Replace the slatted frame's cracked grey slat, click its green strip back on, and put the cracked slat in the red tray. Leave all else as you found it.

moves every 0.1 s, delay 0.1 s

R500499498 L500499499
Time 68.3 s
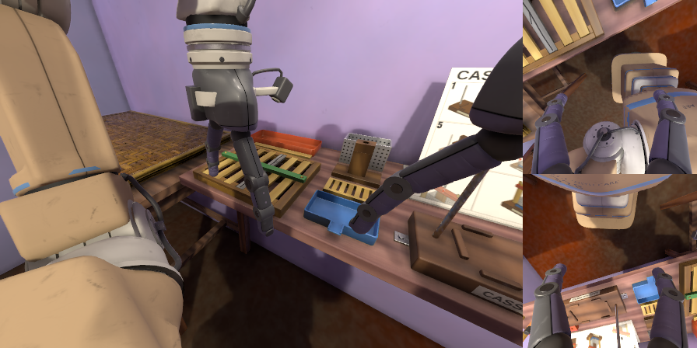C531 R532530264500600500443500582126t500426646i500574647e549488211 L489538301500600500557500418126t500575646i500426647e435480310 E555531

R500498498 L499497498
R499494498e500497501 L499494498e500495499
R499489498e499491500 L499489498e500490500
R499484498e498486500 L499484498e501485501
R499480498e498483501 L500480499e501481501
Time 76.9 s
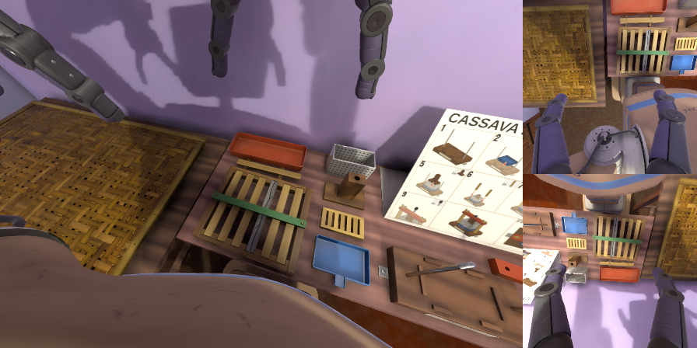C555 R505522295500600500406500535126t500426646i500573647e549478254 L446524290505599513596498473126t500574646i500427647e396472255 E516555

R500499499500538500500e499498496 L486496507502493491500t500488500i500512500
R500499498500549500500t500510500i500489500 L481495510502490489500t500490500i500511500
R501499498500554500500t500507500i500490500 L479496512502489487500t500493500i500511500e475519486
R502498498501555500500t500506500i500489500 L478498512502488486500t500495500i500511500e474522486
R501499498501553500500t500505500i500489500 L478501512501488486500t500495500i500511500e475523488
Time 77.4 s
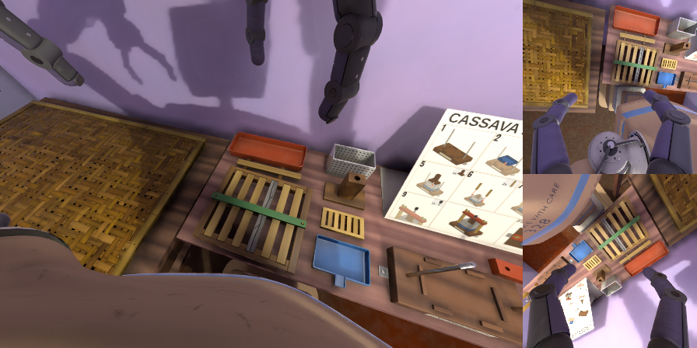C555 R505522295500600500467500594096t500442647i500555647e548474248 L436523296524595518597477490096t500558646i500446647e383482250 E516555

R501499499501554500500t500506500i500489500 L478503514501489486500t500494500i500511500e475525490
R501498499501554500500t500507500i500489496 L479506515500490486500t500493500i500511500e476527493
R501499499500554500500t500508499i500489491 L481509515499491485500t500492500i500511500e478529496
R501499498500553500500t500508499i500488485 L484513515498492485500t500492500i500512500e479531498
R501499498501554500500t500508496i500489487 L486517516497492484500t500492500i500512500e480533501
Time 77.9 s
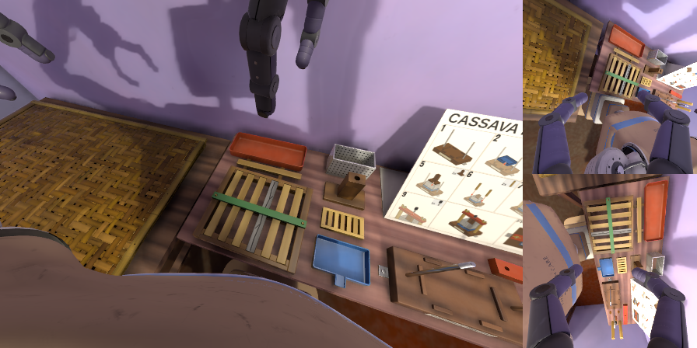C555 R506522295500600499564501577068t500453646i500537639e547472242 L426527305547585522586450508070t500548646i500461647e370497247 E516555

R501498498501554500500t500508494i500489492 L491520516496494484500t500492500i500512500e481535505
R501499498500554500500t500508491i500489497 L497525517494496484500t500492500i500512500e484534508
R501499499500554499500t500512487i500494499 L505531518493498484500t500489500i500513500e486536514
R501499499500554499500t500510490i500495500 L515534518492501485500t500488500i500513500
R501499498501554500500t500508494i500497500 L525535516492504488500t500488500i500513500
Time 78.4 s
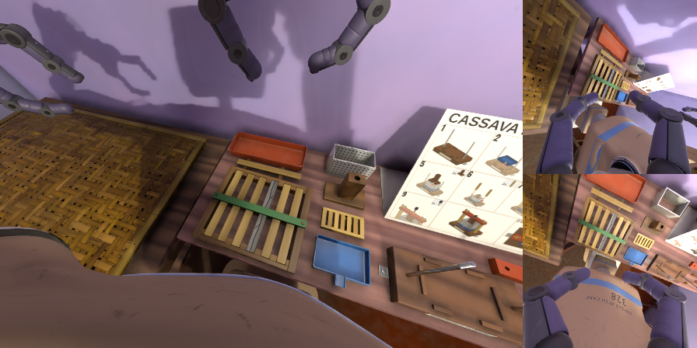C555 R506522296500600499599500485039t500469632i500524631e544472240 L427542315571569515566428520037t500533647i500479647e362517254 E516555

R501499498501553500500t500505498e494502500 L534535513492507491500t500487500i500506500
R502499498500554500500t500505500e496502501 L541532509492509494500t500487499i500506499
R502499498500552500500t500505500e497502502 L543529505494510498500t500487499i500504499
R501499498500545499500t500504500e497502502 L545527501496511501500t500497499i500507498
R500500498500536500500 L546527497497513504500t500489495i500521491e527536562
